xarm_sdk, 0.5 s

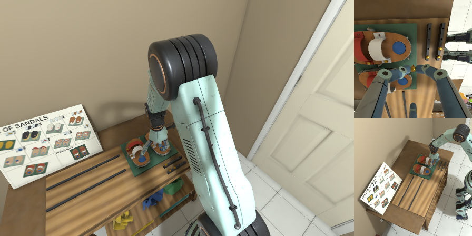R 381 -182 124, -1 0 -100, -64 77 1, 71, tips 0 -14 147, 13 7 147, -88 51 135. Base. Camera 23 142 737, 46 -61 -65, -80 -60 0
arm.set_servo_cartesian([380.6, -182.5, 124.2, 179.6, -0.2, -140.4])
arm.set_gripper_position(425)
arm.move_thumb(0.0, -13.8, 146.8)
arm.move_index(12.7, 7.1, 146.6)
arm.move_middle(-88.3, 51.4, 135.1)
base.move(0.0, 0.0, 0.0)

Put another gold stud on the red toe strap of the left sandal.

arm.set_servo_cartesian([490.0, -178.4, 120.9, 179.7, -0.5, -139.3])
arm.set_gripper_position(407)
arm.move_thumb(0.0, -12.1, 146.1)
arm.move_index(10.8, 4.2, 145.2)
arm.move_middle(-88.5, 51.6, 134.8)
